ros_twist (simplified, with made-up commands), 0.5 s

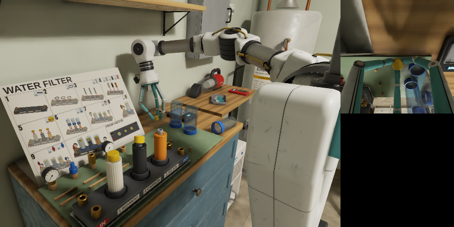R 624 -215 60, -26 -3 -96, -37 -92 13, 23, tips 0 -17 199, 17 10 199, -15 9 199. Base. Camera -37 363 433, 66 -65 -38, -70 -71 2

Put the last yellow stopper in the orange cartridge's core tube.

twist: {linear: {x: -0.147, y: 0.119, z: 0.081}, angular: {x: 0.04, y: -0.21, z: 0.00}}
gripper: {position: 0.008}
thumb: {thumb_x: 0.000, thumb_y: 0.000, thumb_z: 0.000}
index: {index_x: -0.002, index_y: 0.000, index_z: -0.002}
middle: {middle_x: 0.000, middle_y: 0.000, middle_z: 0.000}
cmd_vel: {linear: {x: 0.000, y: 0.000}, angular: {z: 0.000}}
